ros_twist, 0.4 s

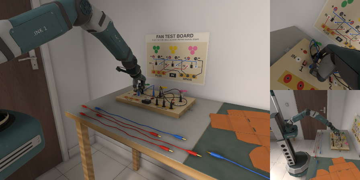R 767 -139 49, 7 12 -99, 92 -40 2, 0, tips 18 37 106, 19 54 108, 7 45 63. Base. Camera -124 -415 364, 90 30 -31, 31 -95 -3

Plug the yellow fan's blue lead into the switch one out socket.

twist: {linear: {x: 0.006, y: 0.001, z: 0.040}, angular: {x: -0.01, y: -0.04, z: 0.00}}
gripper: {position: 0.000}
thumb: {thumb_x: -0.005, thumb_y: -0.048, thumb_z: 0.032}
index: {index_x: -0.011, index_y: 0.051, index_z: 0.033}
middle: {middle_x: 0.000, middle_y: -0.001, middle_z: 0.013}
cmd_vel: {linear: {x: 0.000, y: 0.000}, angular: {z: 0.000}}
